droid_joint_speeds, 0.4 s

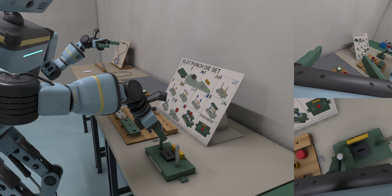R joints 107 43 -93 88 -117 54 41, 667 -243 872, 53 12 -84, 22 -98 0, 11. L joints 6 49 59 107 115 -61 134, 421 552 1109, 89 -44 -7, -44 -90 -4, 110. Torso joints 412. Camera 596 -922 1260, 3 94 -34, 100 -4 -2

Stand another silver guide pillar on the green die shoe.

[-0.06, -0.02, -0.01, -0.03, -0.05, -0.05, 0.01, 1.00, 0.00, 0.00, 0.00, 0.00, 0.00, 0.00, 0.00, 0.00, 0.000]
